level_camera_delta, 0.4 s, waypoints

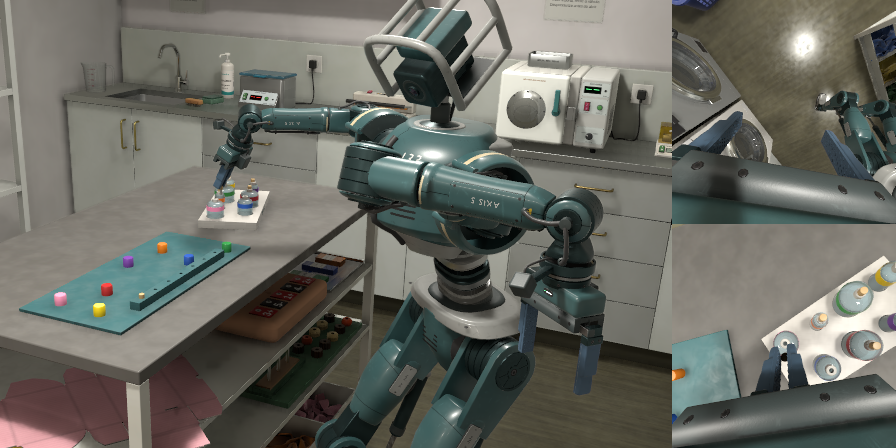R -292 586 2060, -40 90 18, 40 0 91, 10. L 312 503 943, 0 100 0, -39 0 92, 110. Base. Camera 706, 1 32 95, 100 -4 0

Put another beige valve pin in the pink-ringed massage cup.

R500506500500500500490 L500500500 B500500500
